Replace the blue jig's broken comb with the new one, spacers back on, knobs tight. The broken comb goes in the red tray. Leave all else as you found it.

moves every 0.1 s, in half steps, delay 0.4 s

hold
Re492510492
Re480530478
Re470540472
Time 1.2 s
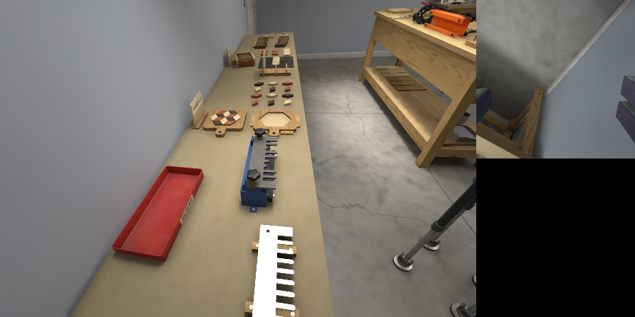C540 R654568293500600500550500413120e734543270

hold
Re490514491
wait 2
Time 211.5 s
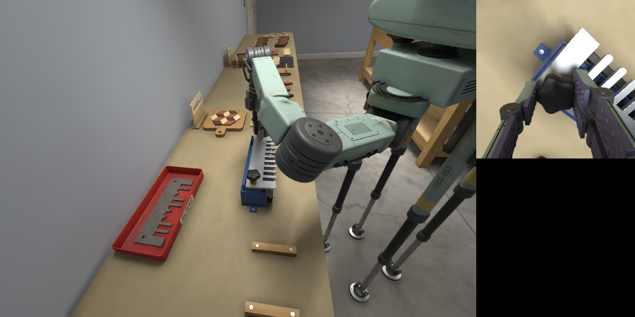C540 R512608416500600500543500410036e528563329

R500500500500610500500
R500500500500572500500
hold
hold
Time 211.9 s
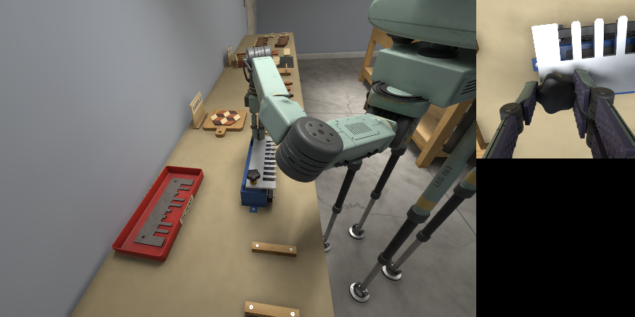C540 R512608416500600500464500407036e528563329

hold
R501500497500504500515
hold
hold
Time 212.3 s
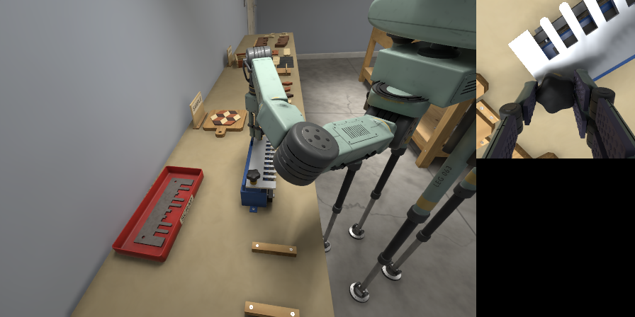C540 R511608416500600500431500428036e527566329

hold
hold
hold
R500488500
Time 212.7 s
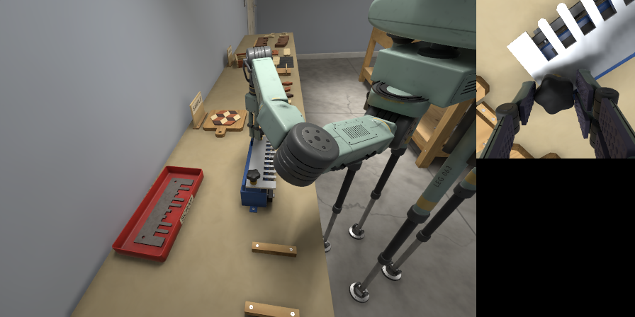C540 R511608416500600500430500429045e527566329

R500466500
R501448497501496502500
R501444488504488509500
R505450481506480515540
R505456476508474518540
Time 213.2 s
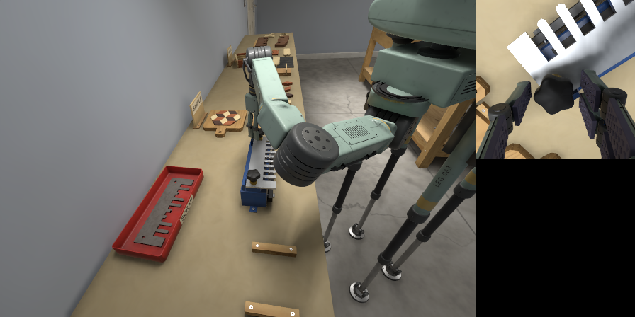C540 R511607416500600500429500429051e527566329

R503464477510472518540
R502470479510472518540
R502472479511472519537
R502470479511472519500
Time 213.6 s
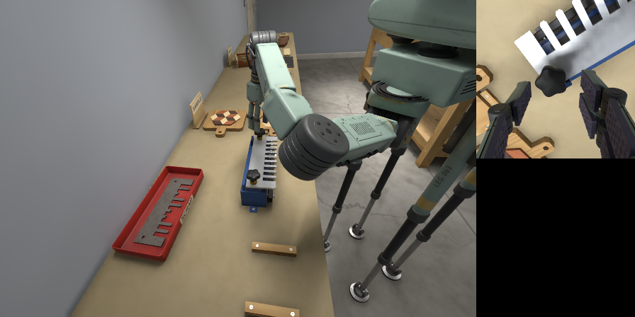C540 R512597413494600502435498424051e530560326

R504468479512474517500
R504466474512476517500e544484472
R503464472509478516500
R503466472506482513500
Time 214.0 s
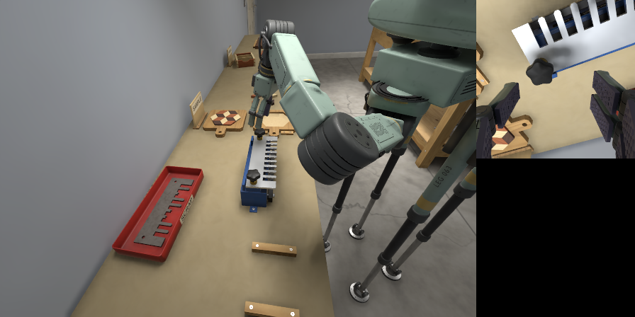C540 R512590409480598507452496413079e538557320

R502476479503488507500
R502488490
hold
hold
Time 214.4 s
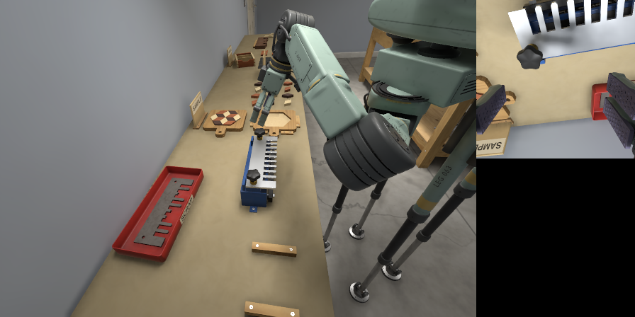C540 R513583404467594510468498405099e547554313

hold
hold
hold
hold
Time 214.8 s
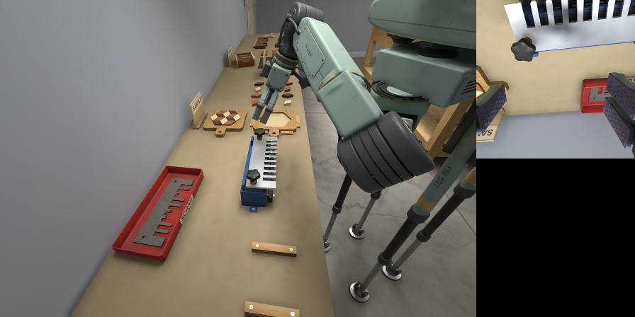C540 R514579401463592509473499404099e550553312

hold
hold
hold
hold
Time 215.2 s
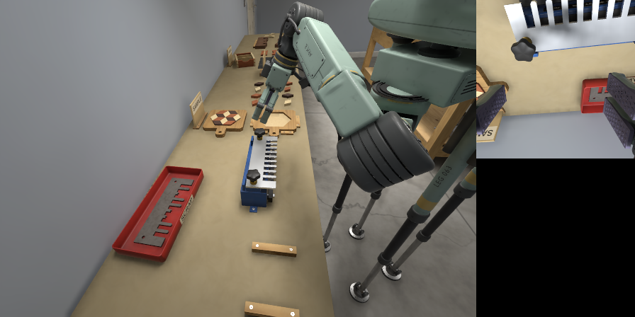C540 R514579401463593509473499404099e549553312

hold
hold
hold
hold
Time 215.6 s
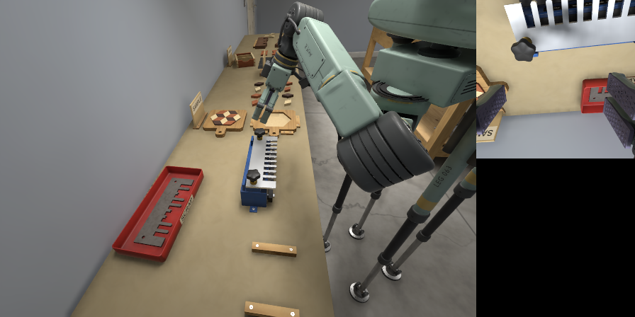C540 R514579401463593509473499404099e549553312

done
